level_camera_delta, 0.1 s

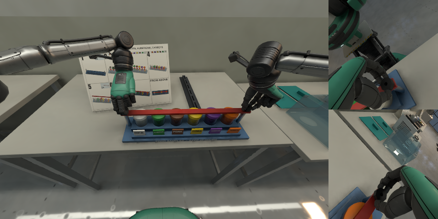R 336 292 319, 0 100 0, 95 0 30, 22, tips 16 28 124, 24 66 126, 6 64 125, -10 43 56, -22 42 51. L -150 292 306, 0 100 1, -1 -1 100, 21, tips 15 -30 124, 24 -68 126, 5 -63 124, -10 -43 56, -22 -42 51. Base. Head -2 34. Camera 410, 0 70 72, 100 -1 0

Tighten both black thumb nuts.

R500500500500500500485t502530488i497482494m500489496r500500499l501499501 L495499502500508500485t500475490i498521493m500513494r500500500l500500500 B500500500 E501499
